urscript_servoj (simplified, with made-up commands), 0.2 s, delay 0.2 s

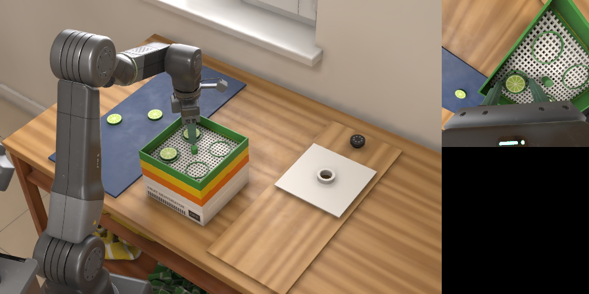R joints 5 34 82 0 65 61, 551 -110 150, 0 0 -100, -92 -40 0, 59. Torso joints 469. Base. Camera -714 -621 1352, 69 24 -68, 28 -96 -4
servoj([0.0917, 0.5860, 1.4320, 0.0026, 1.1270, 1.0632])
rq_move(119)
set_torso([0.469])
set_base([0.000, 0.000, 0.0000])

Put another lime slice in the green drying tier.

servoj([0.0842, 0.5567, 1.3872, 0.0025, 1.2006, 1.0709])
